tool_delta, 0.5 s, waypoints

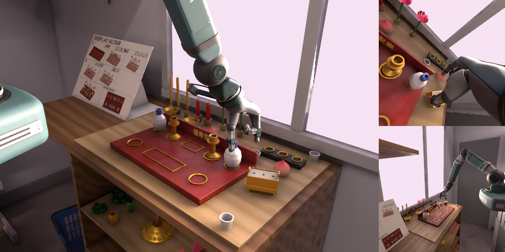R 145 387 742, 6 99 -10, 83 0 56, 48, tips 15 3 125, 15 89 126, 6 44 74. Base. Camera 509, 0 42 91, 100 -1 0

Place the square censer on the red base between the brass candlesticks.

R438506538502473474498t500501500i500500500m500500500 B500500500
